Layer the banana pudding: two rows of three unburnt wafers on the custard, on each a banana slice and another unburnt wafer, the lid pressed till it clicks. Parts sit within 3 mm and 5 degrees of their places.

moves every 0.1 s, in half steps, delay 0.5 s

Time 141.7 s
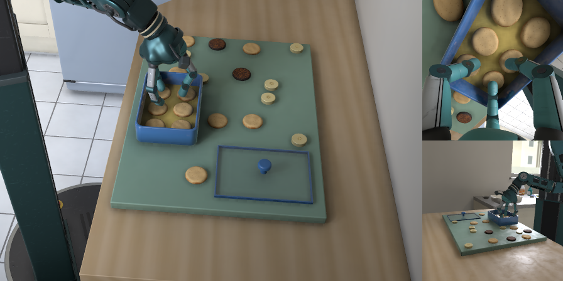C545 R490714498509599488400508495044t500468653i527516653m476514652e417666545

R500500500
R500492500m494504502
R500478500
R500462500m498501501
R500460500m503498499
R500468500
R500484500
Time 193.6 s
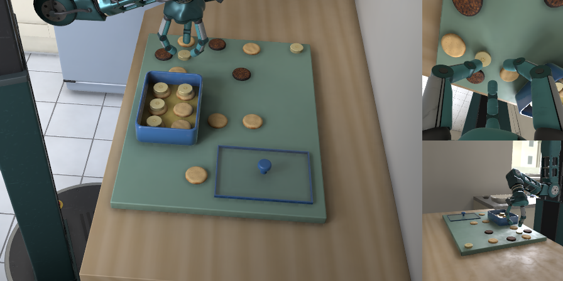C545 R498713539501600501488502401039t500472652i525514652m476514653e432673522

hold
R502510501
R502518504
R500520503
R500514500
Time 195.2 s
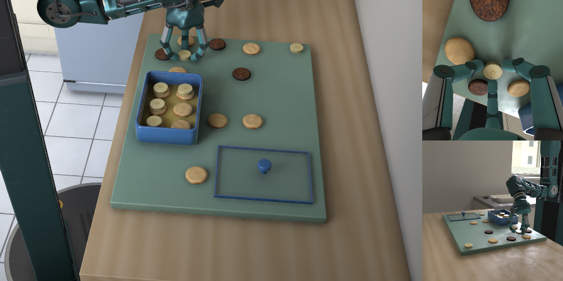C545 R498721543500600500499500400034t500475652i523513652m479512653e433674521

hold
R500494500
R501486498
R504470493501506498500
R509456484500514497500
R515452460500522497500
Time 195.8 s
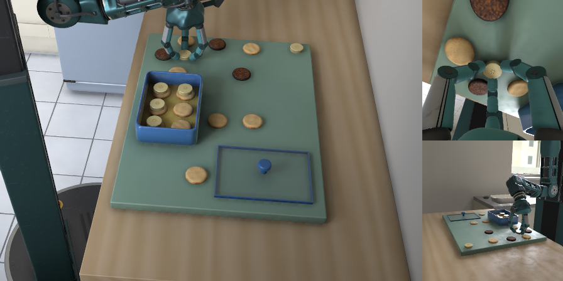C545 R498721543500600500499500400028t500477653i520512653m482510653e433674521

R523458436498528496500
R525466417498532496500
R523474407498532496500
R514480402498532496500
R507482401498532496500
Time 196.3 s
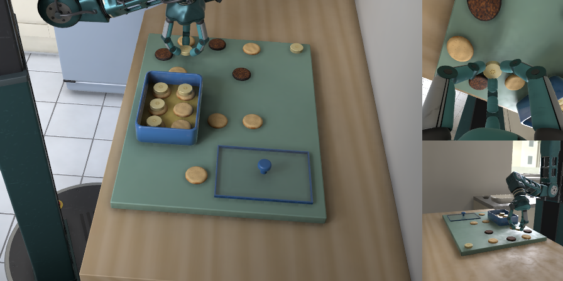C545 R499715541501600500495500400027t500478652i520511652m482510652e433674521

R498486399497532495500
R490488400497534495500
R480494405497534495500
R476500414498534496500
R477508434498528496500
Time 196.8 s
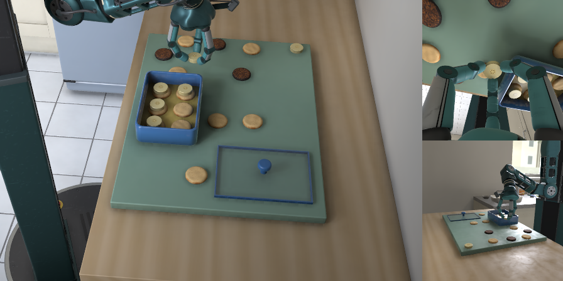C545 R504707520505600499468501405027t500478652i520511652m482510652e438674524

R482514456497524497500
R491516477497516497500t500502499
R496512492498510499500
R498508499
hold
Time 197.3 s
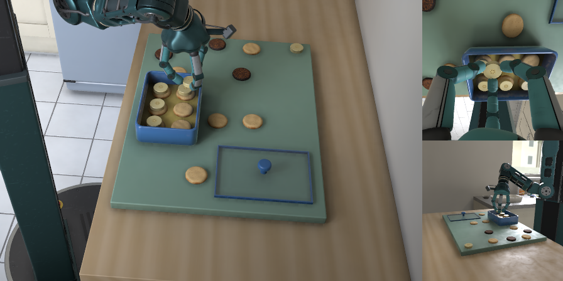C545 R501704496509600497441503419027t500478652i520511652m482510652e442674525

hold
hold
R500510500
R500520500
R499528502
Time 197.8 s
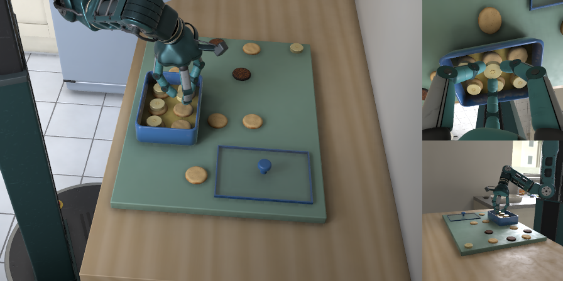C545 R498707489510599495431503428027t500478652i520511652m482510652e441674527

R500530503
R502524501
R500514500i498498499m502498499
R500506500t500501500i499499500m501499500
Rt500499500i501500500m499500500
R500500500t500498500i501501500m499501500
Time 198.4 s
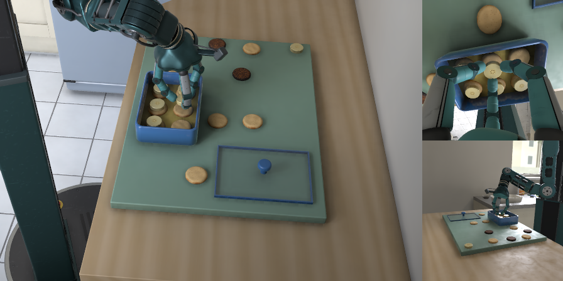C545 R498711489510599494431503427027t500478652i520511652m482510652e440674528

Rt500498500i502501500m498501500
Rt500498500
Rt500499500m498501500
Rm497502500
R500498500
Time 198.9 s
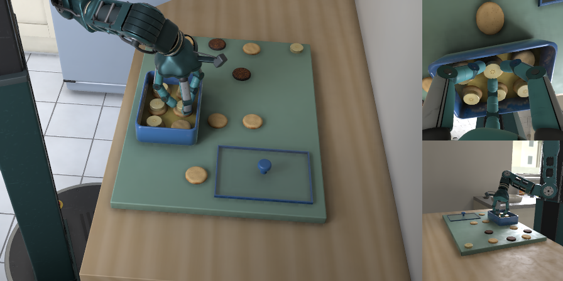C545 R498715489510599494431503428028t500478652i520512653m482510653e439674529

R500492500
R500480500t500499500
R503462503500502500500
R510450506502504501500
R534452528503508503500
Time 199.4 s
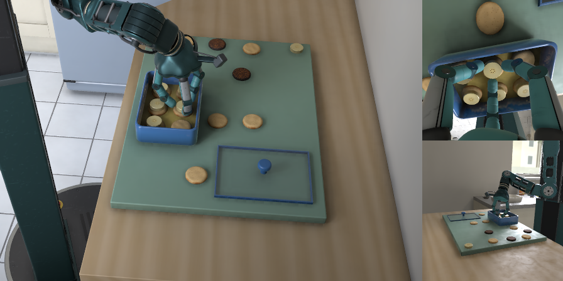C545 R498715489510599494431503428032t500475652i522513653m480512653e439674529

R560466553503512503500
R575484569502512504500
R577496573503510503500
R579504571503510503500
R579510571503510500500
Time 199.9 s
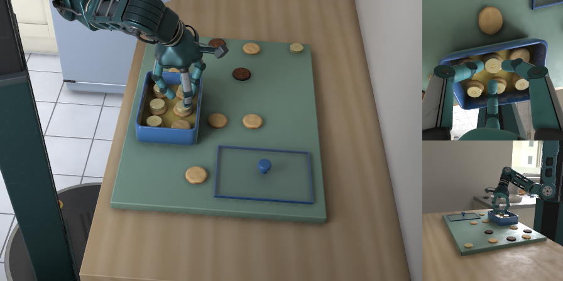C545 R499708490510599494430503428034t500474652i522513653m478513653e440674527

R579512571503508500500
R579514571503508500500t500497500i503502500m498501500
R579516571502508501500
R579516571502508501500t500498500i502501500
R580516570502508501500
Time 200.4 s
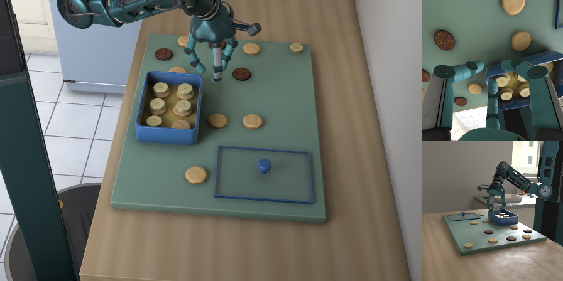C545 R517703506506600496424502436035t500474652i522513653m478513653e446674521

R580516570503508500500
R577518570503508500500
R575518569504510501500
R577520570503510503500
R575522566502510501500
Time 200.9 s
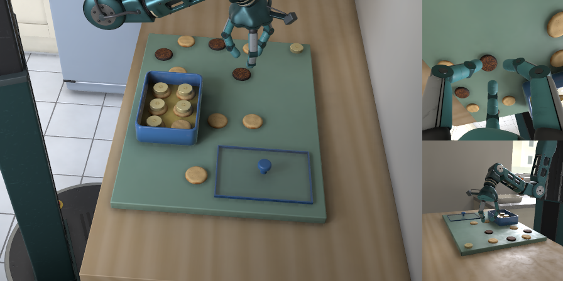C545 R537707525504600497419501441039t500472652i524514653m476514653e459673521

R565522557502510501500
R551522542503510500500
R529520524503508500500
R514516512503506500500
R503510503
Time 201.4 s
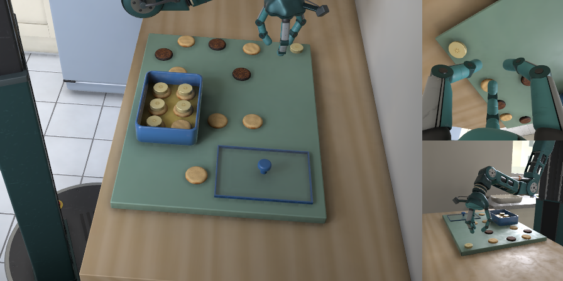C545 R558711543501600499414500448040t500472652i524514653m476514653e478668526

R500504500
hold
hold
R502508501
R503516503
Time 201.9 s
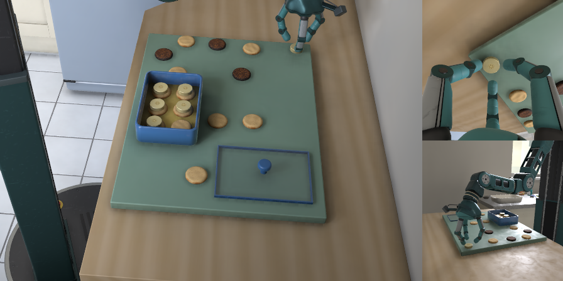C545 R569717553500600500411500455040t500472652i524514653m476514653e489662531

R502518501
R502516501
R500510500
hold
hold
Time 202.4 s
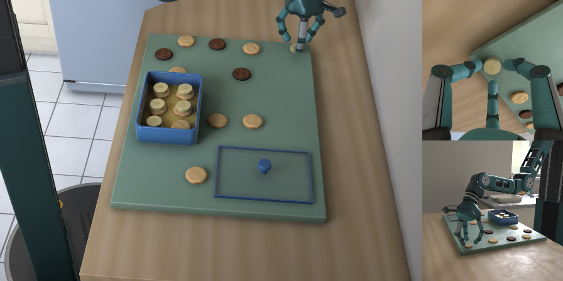C545 R569718553500600501411500455040t500472652i524514653m476514653e489662531

Rt500505500i495497500m505497500
hold
hold
Rt500505500i495497499m505497499
Ri495497499m505497499
Rt500502500i499499499m501499499
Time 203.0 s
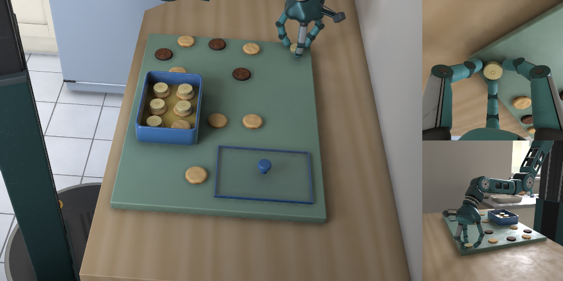C545 R569721554500600501411500455040t500472652i524514653m476514653e489662531

Rt500502499i495497498m505497498
hold
R500496497
R498490496
R488484487
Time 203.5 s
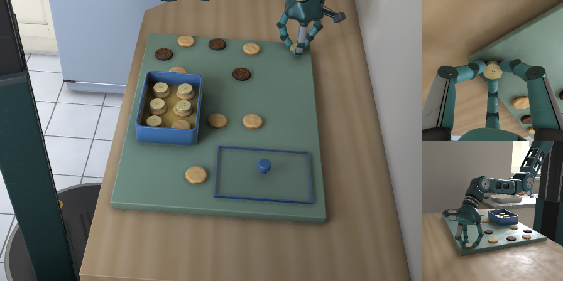C545 R569721554500600501411500455028t500478653i519511653m481511653e489662531

R473482472
R456480453
R442478435
R432478425
R428480421499502502500
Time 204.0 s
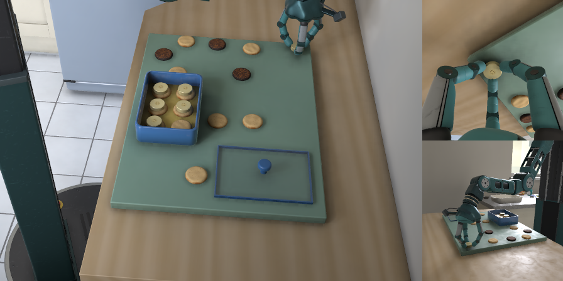C545 R569720553500600501411501455027t500478652i519511653m481511653e489662531

R428482421500506500500
R426484420501514498500
R426484420503520497500
R426484420501524496500
R426484420501526496500
